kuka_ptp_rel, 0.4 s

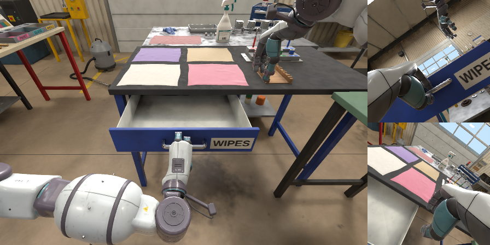R joints 136 56 -86 104 70 -75 50, 820 -268 995, 0 1 -100, 100 -1 0, 50, tips 21 23 153, 30 93 155, 6 94 155. L joints 97 36 -102 128 -40 -97 96, 673 2 776, 83 -1 -56, -56 0 -83, 7, tips 23 -45 153, 30 -72 154, 6 -73 154. Torso joints 277. Base. Head 0 40. Camera 264 -1 1236, 77 0 -64, 0 -100 0

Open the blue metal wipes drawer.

R: GRIP(49.6)
L: PTP_REL {A1 -0.69, A2 0.01, A3 -0.16, A4 1.02, A5 -0.87, A6 -0.92, A7 -0.67}
L: GRIP(0.0)
